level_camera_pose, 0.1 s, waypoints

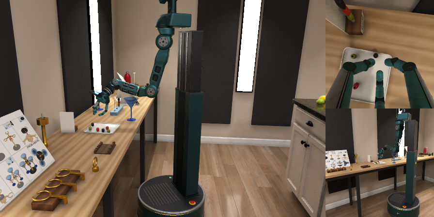R -456 496 1734, -42 91 -2, 42 21 88, 28, tips 0 -22 153, 19 11 152, -19 11 152. Base. Camera 593, 0 25 97, 100 -1 0
R386624683458591498542521588028t500500500i500500500m500500500 B500500500

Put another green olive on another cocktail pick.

R383628664459591491527522594028
